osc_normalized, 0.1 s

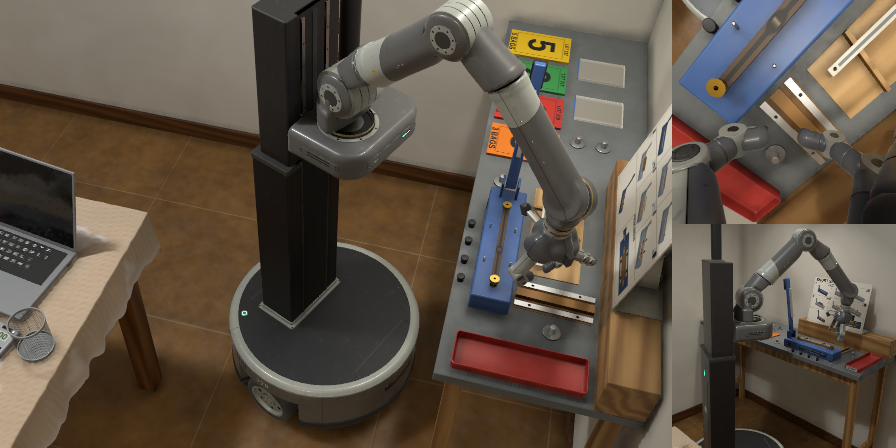R 603 -8 101, -8 9 -99, 42 91 5, 28, tips 0 -27 158, 30 124 157, 0 25 160, -30 124 157. Base. Camera 921 -1196 1495, -40 54 -74, 79 61 2

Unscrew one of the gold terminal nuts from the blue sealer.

[-0.022, -0.019, 0.000, -0.007, -0.006, -0.281, 0.63, 0.000, 0.000, 0.000, 0.000, 0.000, 0.000, 0.000, 0.000, 0.000, 0.000, 0.000, 0.000, 0.000, 0.000, 0.000]
